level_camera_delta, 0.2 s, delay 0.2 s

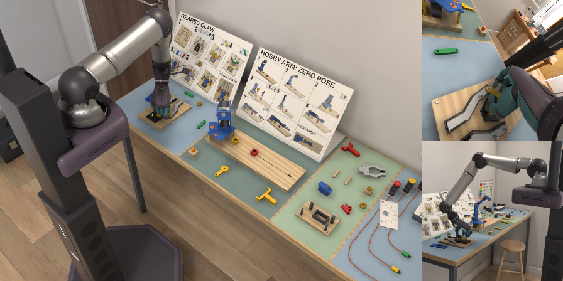R -222 1229 1351, 0 100 0, -5 0 -100, 9, tips 17 30 106, 18 64 107, 7 44 67, -10 42 59, -22 40 54. Base. Camera 1248, -2 72 70, 100 3 0

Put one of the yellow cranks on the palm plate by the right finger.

R500490500500500500501t500499500i500500500m500500500r500499501l500500500 B500500500
